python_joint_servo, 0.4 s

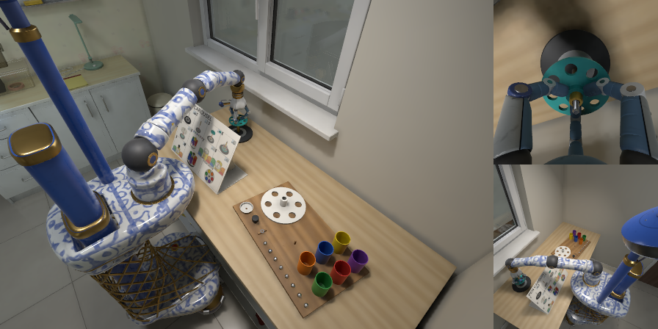R joints -27 72 -13 38 14 70 -18, 657 254 841, 1 1 -100, 81 59 1, 24, tips 0 -20 131, 18 10 131, -17 9 131. Torso joints 537. Base. Camera -57 -713 1675, 45 56 -70, 78 -62 0
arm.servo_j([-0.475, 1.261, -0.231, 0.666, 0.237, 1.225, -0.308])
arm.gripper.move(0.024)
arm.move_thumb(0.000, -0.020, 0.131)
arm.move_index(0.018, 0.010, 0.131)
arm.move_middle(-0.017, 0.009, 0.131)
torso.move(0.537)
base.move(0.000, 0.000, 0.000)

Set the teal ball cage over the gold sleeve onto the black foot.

arm.servo_j([-0.468, 1.339, -0.222, 0.641, 0.238, 1.170, -0.307])
arm.gripper.move(0.009)
arm.move_thumb(0.000, -0.010, 0.125)
arm.move_index(0.001, 0.003, 0.120)
arm.move_middle(-0.002, 0.001, 0.120)
